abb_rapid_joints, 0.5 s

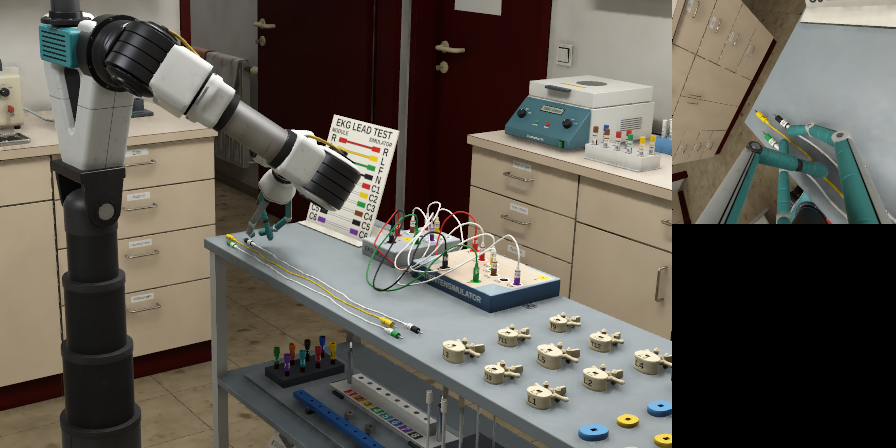R joints 51 29 -81 109 61 -53 169, 482 138 46, 4 61 -79, -5 -79 -61, 40, tips 0 53 154, 11 7 199, -12 6 199. Torso joints 489. Base. Camera -837 -1829 763, 60 75 -28, 79 -62 2
MoveAbsJ [51.3,29.4,-81.3,109.1,61.4,-52.9,168.8], vmax, fine, tool0;
g_MoveTo 40.4;
Set_thumb [0.0,53.2,154.1];
Set_index [11.5,6.6,199.3];
Set_middle [-11.7,6.3,199.4];
Set_torso [488.7];
Set_base [0.0,0.0,0.0];

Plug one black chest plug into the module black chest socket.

MoveAbsJ [51.3,29.6,-81.2,108.9,61.7,-52.8,168.2], vmax, fine, tool0;
g_MoveTo 40.5;
Set_index [12.3,6.7,199.4];
Set_middle [-11.7,7.1,198.8];
Set_base [0.1,0.0,0.0];
